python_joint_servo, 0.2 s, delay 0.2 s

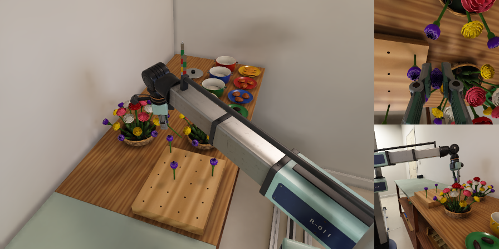R joints -61 96 159 159 -9 -90 135, 470 676 118, 18 1 -98, 95 25 18, 14. Torso joints 653. Camera -258 335 773, 73 25 -64, 33 -94 1
arm.servo_j([-1.060, 1.674, 0.159, 0.159, -0.158, -1.578, 2.365])
arm.gripper.move(0.014)
torso.move(0.653)

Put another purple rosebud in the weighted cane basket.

arm.servo_j([-1.060, 1.623, 0.186, 0.186, -0.336, -1.575, 2.440])
arm.gripper.move(0.012)
